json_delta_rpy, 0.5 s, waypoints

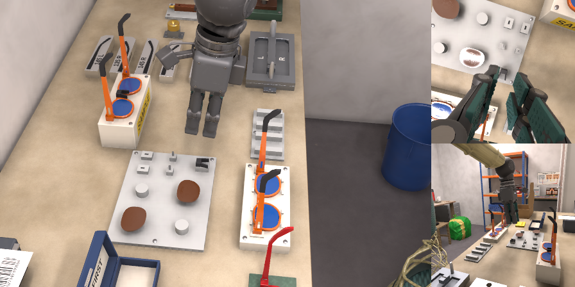R 728 127 130, 13 2 -99, 13 -99 0, 22. Camera 566 748 684, 16 -71 -69, -97 -24 2

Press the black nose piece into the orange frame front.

{"arm": {"position": {"x": 25.5, "y": -2.4, "z": -44.0}, "rotation": {"roll": 1.0, "pitch": -6.3, "yaw": -0.1}}}
